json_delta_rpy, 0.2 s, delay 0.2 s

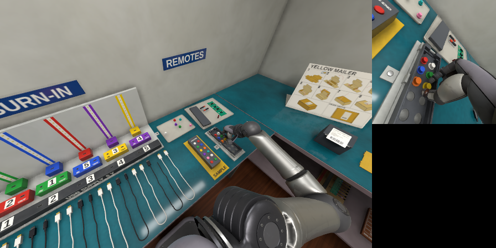R 321 -474 30, 0 0 -100, 95 -30 0, 7, tips 13 25 104, 13 53 106, 6 37 57, -8 35 51. Base. Head -36 47. Camera 114 -50 591, 55 -40 -73, -59 -81 0

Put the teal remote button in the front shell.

{"arm": {"position": {"x": 2.7, "y": 1.0, "z": 14.1}, "index": {"index_x": -0.3, "index_y": 1.0, "index_z": -0.1}}}
